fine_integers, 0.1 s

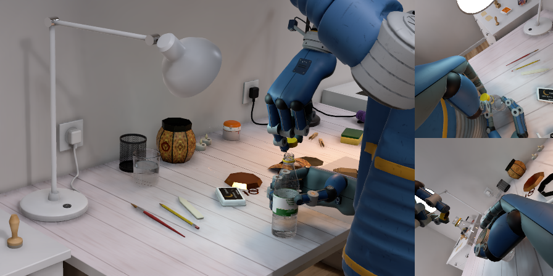R 439 -70 857, 9 100 0, 100 -9 1, 54, tips 29 34 198, 37 114 199, 8 113 200, -21 112 193. L 440 -55 1006, 0 -23 -97, 0 -97 23, 10, tips 27 -50 197, 29 -100 199, 11 -72 101, -18 -69 90. Camera -443 1266 1528, 62 -71 -32, -74 -67 6
43927,-7036,85695,-12693,-11686,-12873,5350,2904,3425,19783,3743,11382,19939,754,11348,19956,-2149,11195,19305,43956,-5495,100597,29074,-18,68,953,2747,-5050,19708,2915,-10006,19917,1115,-7179,10128,-1842,-6871,9012

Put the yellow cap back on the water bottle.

43873,-7077,85239,-12770,-11673,-12779,3864,2884,6681,18981,3654,9544,19525,775,10319,19655,-2145,10908,19247,43973,-5088,98479,28713,-11,8,0,3088,-7928,18712,3360,-7241,18939,1114,-7182,10120,-1878,-6834,9030
